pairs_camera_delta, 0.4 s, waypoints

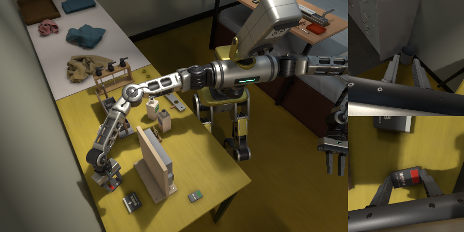R -270 304 1009, 13 69 71, -61 62 -50, 57. L 609 210 845, -21 94 -26, -97 -18 15, 28. Base. Camera 995, 0 -62 -79

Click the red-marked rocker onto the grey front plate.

R: position x=+0 y=-4 z=-5 rotation rx=+0.3 ry=-0.1 rz=-0.4 grip=-10 | L: position x=+0 y=+0 z=+0 rotation rx=-0.2 ry=-0.1 rz=-0.1 | base forward=+0 left=+0 turn_left=+0.0
